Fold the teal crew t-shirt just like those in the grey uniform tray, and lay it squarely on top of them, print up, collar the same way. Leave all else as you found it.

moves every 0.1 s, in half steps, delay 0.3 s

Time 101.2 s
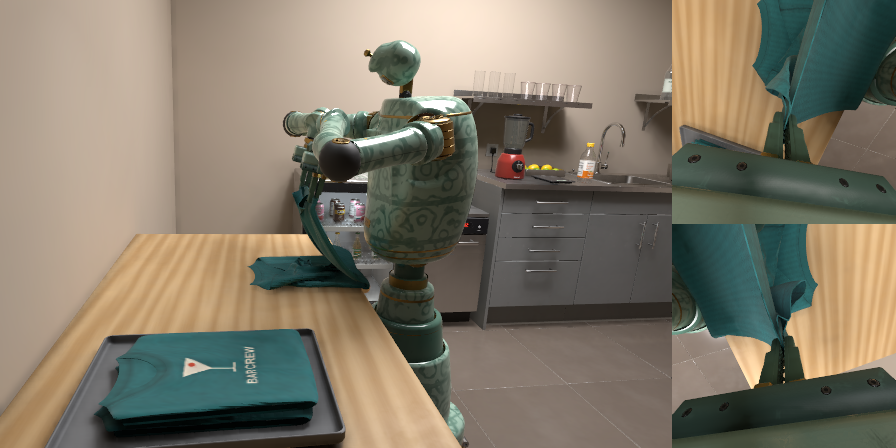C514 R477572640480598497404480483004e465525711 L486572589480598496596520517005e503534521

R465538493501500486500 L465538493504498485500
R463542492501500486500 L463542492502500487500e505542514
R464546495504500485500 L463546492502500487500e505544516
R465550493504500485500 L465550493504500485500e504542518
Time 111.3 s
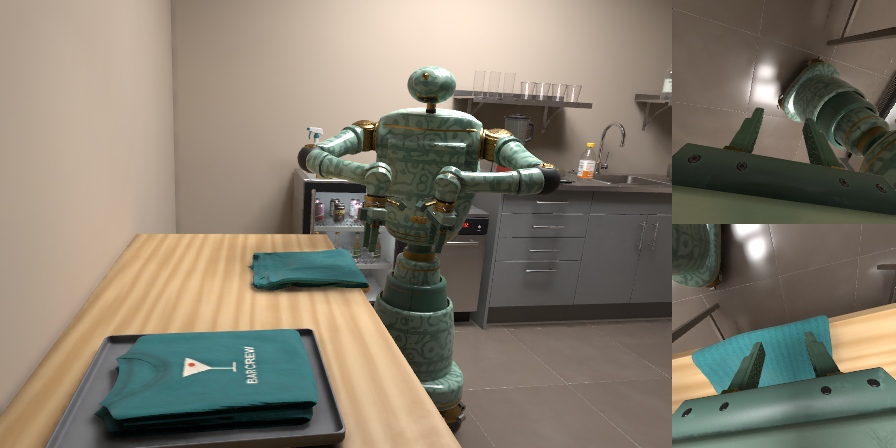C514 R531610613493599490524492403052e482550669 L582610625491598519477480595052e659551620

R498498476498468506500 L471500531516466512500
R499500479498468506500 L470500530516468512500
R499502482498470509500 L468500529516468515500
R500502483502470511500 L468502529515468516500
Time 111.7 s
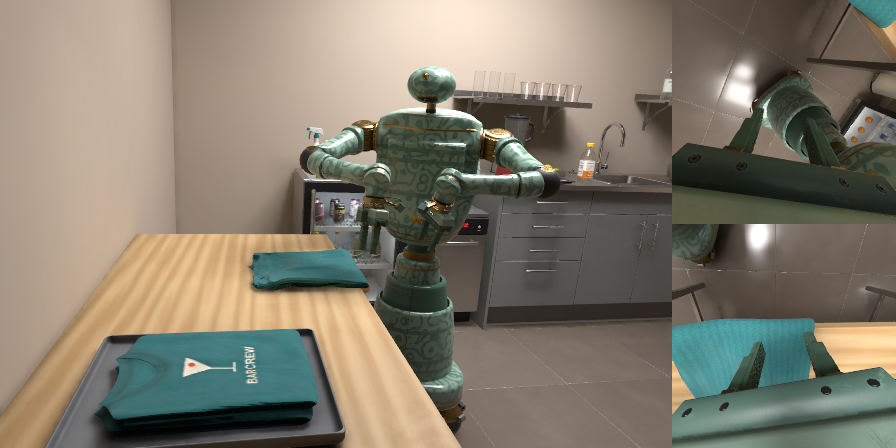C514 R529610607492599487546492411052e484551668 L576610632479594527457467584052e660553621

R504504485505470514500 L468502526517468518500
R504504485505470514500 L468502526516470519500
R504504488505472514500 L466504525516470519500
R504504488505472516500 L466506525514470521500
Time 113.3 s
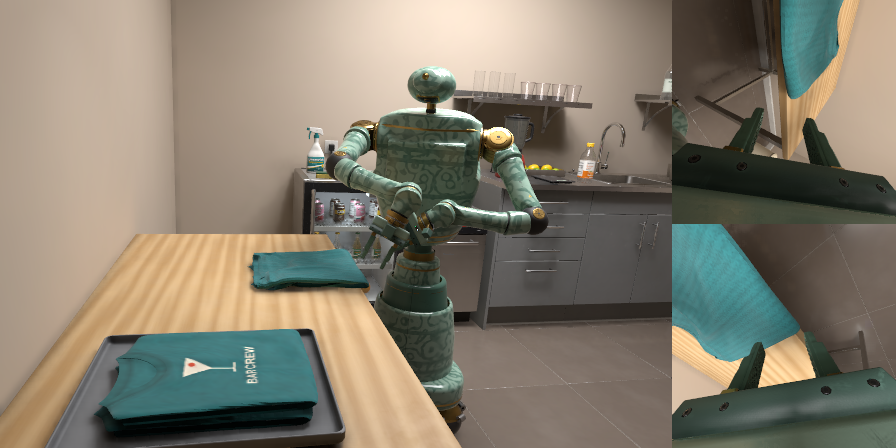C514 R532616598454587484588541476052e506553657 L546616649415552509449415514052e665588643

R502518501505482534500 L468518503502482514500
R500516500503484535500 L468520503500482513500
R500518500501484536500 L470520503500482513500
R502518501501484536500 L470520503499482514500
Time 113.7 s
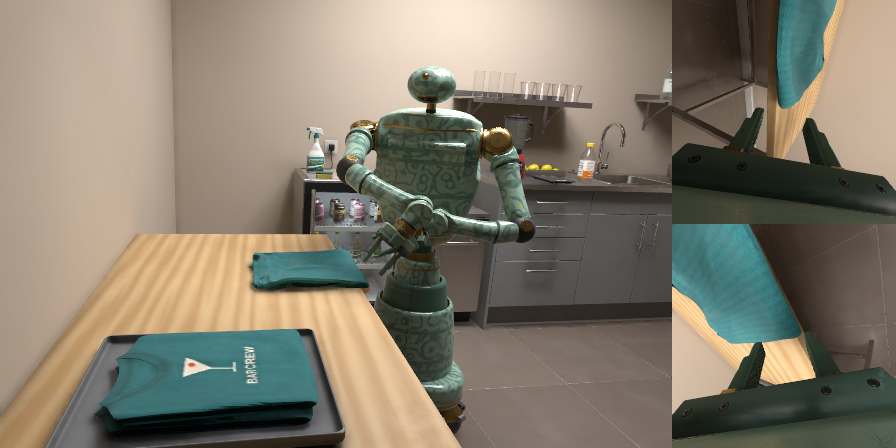C514 R533620597438576480578562491052e515556656 L539619650409542498458409505052e662599656

R500520503501484536500 L470520503499484514500
R500520503499484534500 L470522503499484514500
R499522504499484534500 L470522503500484517500
R499524504498484536500 L470524503498484519500
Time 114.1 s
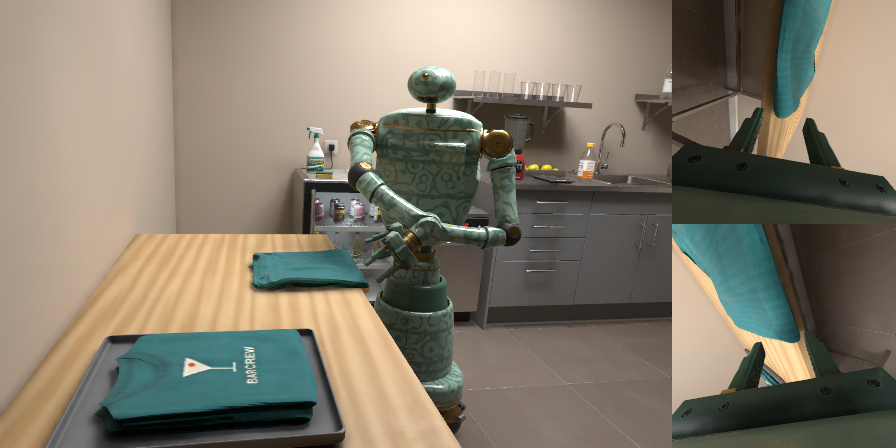C514 R533624597423558473560580500052e525561656 L532623650406533486467406500052e656606669

R500526507496484535500 L470526503497484520500
R500526507496484532500 L474526505498486519500
R500518507497490520500 L484518505499490512500
R500506503
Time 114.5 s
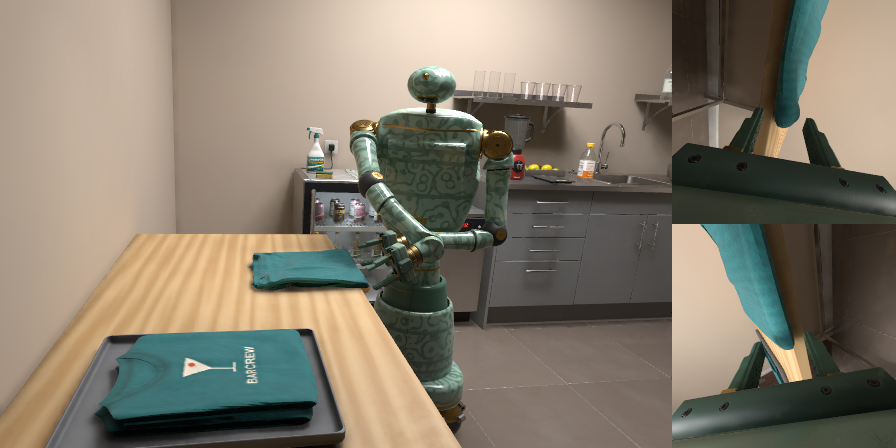C514 R532629598414536463537593505052e534568659 L526628651405521476479402497052e649610682

hold
hold
R497498500498500499500e492508504 L497492500500500500512
R494496501497500500500e489510504 L496486499500500500518
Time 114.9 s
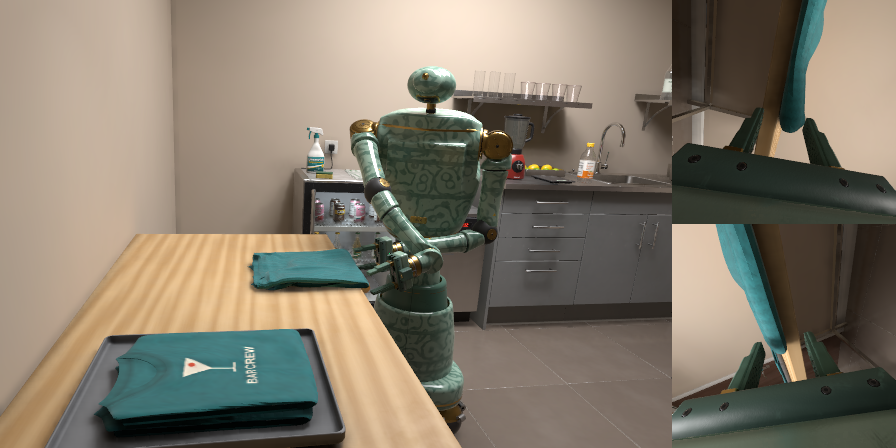C514 R532632599413525457525597505052e540574663 L523631651406514470487401497052e643611690

R490496500 L490486500
R484494498 L486490499
R480494497 L480492497
R477498497 L478496496
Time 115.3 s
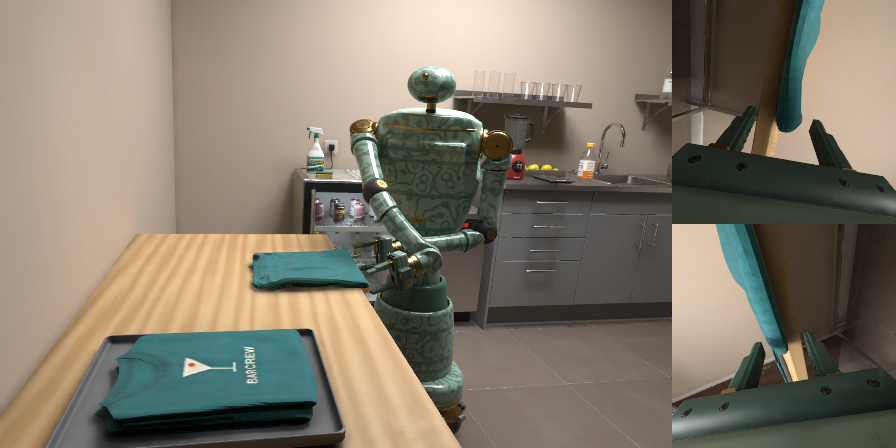C514 R531631599413525457525597504052e538575664 L522629651406514470486401497070e642611690

R477500497 L478498496
R480500497 L481500498
R487498498 L486500499
R491498498500500500495 L493500500498500499492
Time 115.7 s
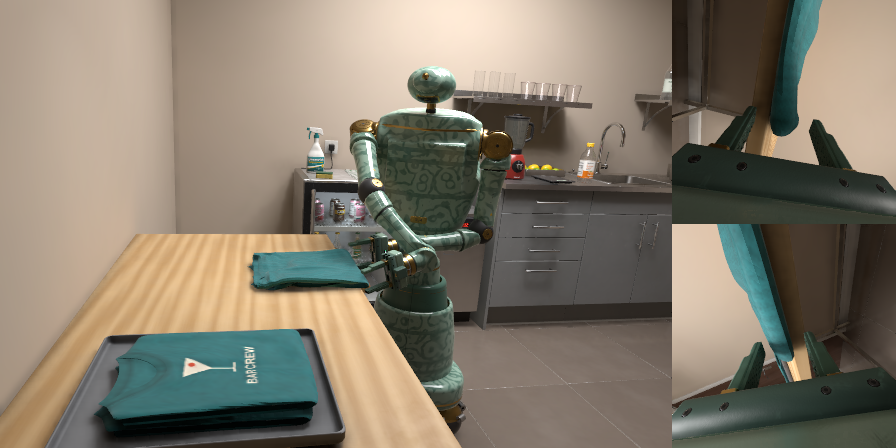C514 R527631598413525457525597504052e534575663 L518629650406514470486401497070e639610689

L496500499
R500500500500500500494 L497502500500500500491
R500498500 L500502500
R499498502500500500495 L502502501500500500492
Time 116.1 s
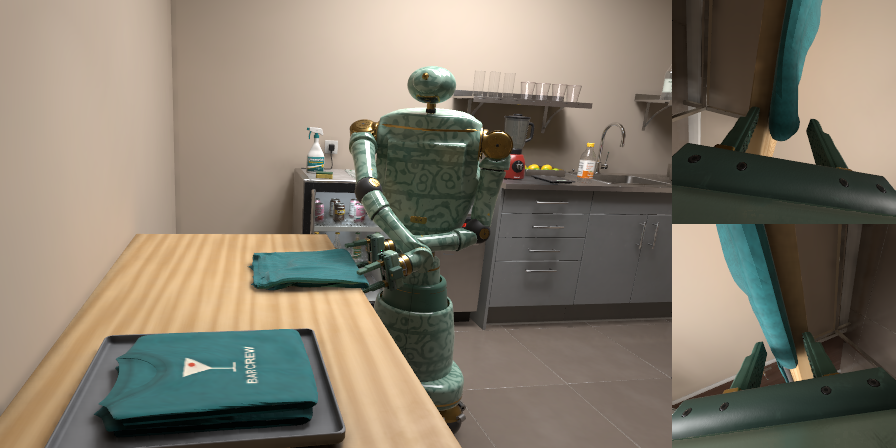C514 R524631597413525457525597504047e532574663 L516629650406514470486401498062e636610689

hold
R500500500500500500495 L500502500500500500492
hold
R502500501500500500494 L500502500500500500492
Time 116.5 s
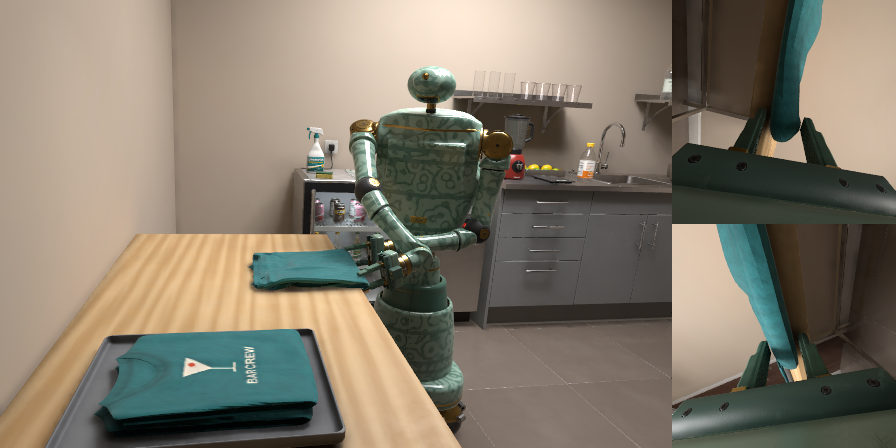C514 R524631597413525457525597504037e531574663 L516629650406514470486401498046e635610689

hold
R502500501500500500495 L500502503500500500492
R500500500 L500504503
R500500500500500500495 L500506500500500500494
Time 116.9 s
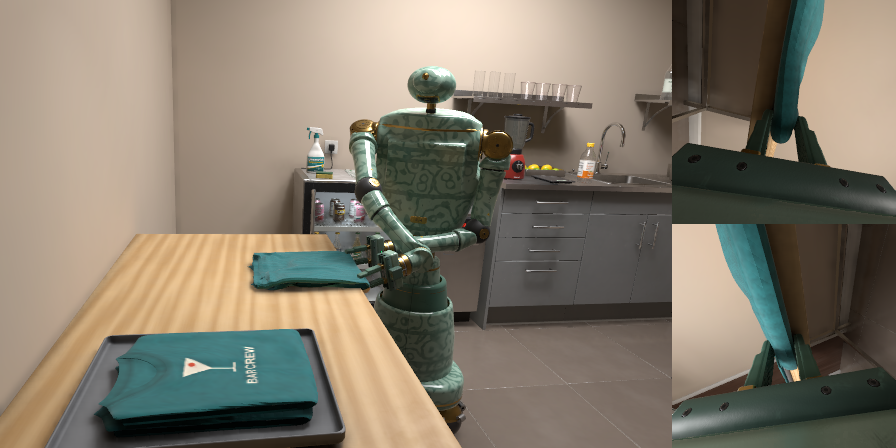C514 R524631597413525457525597504026e532574663 L516630650406514470486401498030e635610689

L500504500
R500500500500500500495 L500504500500500500496
hold
L500502500
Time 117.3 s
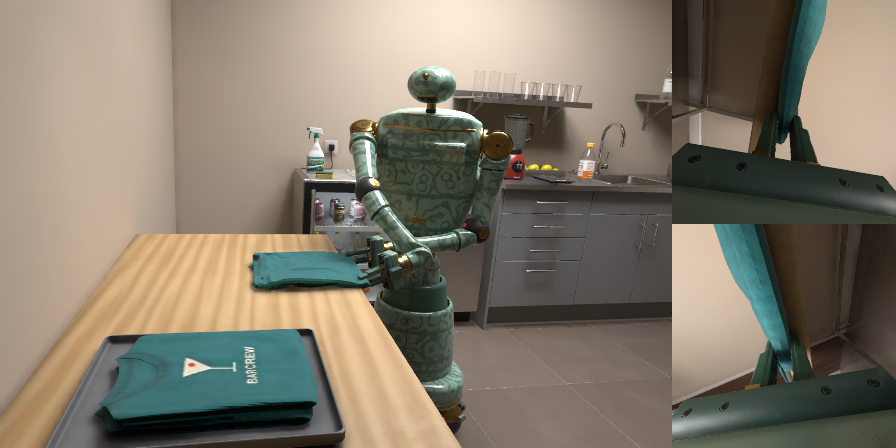C514 R524631597413525457525597504017e532574663 L515631650406514470486401498016e635610689

hold
R502498501500500500493 L500502500500500500494
R502498501500500500493 L500500500500500500494
R500500500
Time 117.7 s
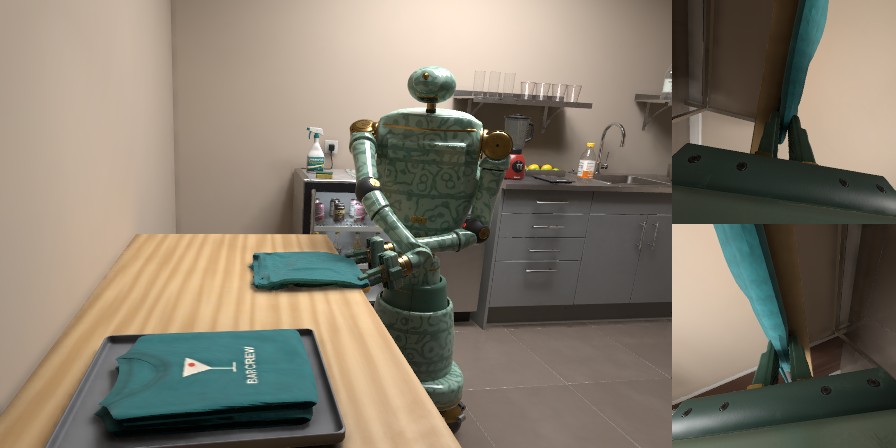C514 R524631597413525457525597504014e532574663 L516632650406514470486401498013e635610688

hold
hold
hold
hold
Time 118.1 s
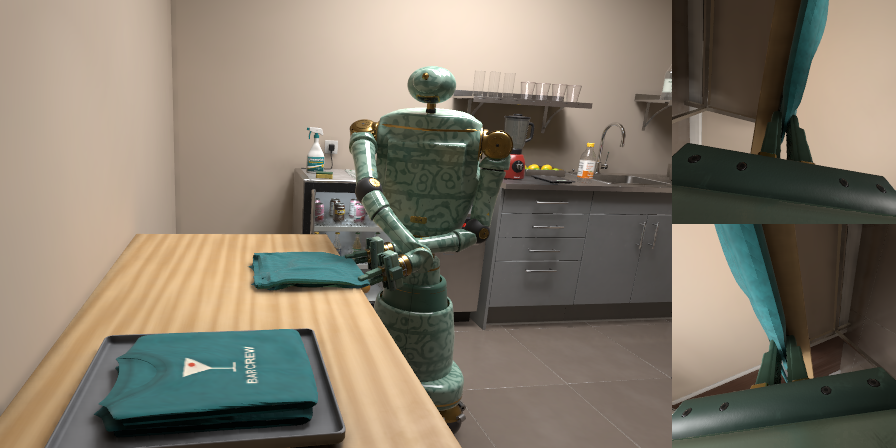C514 R524631597413525457525597504009e532574663 L515632650406514470486401498008e635610688

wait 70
R500494500 L499494502
R500488500500500497500 L499486502
R497482500501500496500 L499478502
R497478500 L499474502
R497472500500500497500 L499470502
R498466499501500496500 L499468502
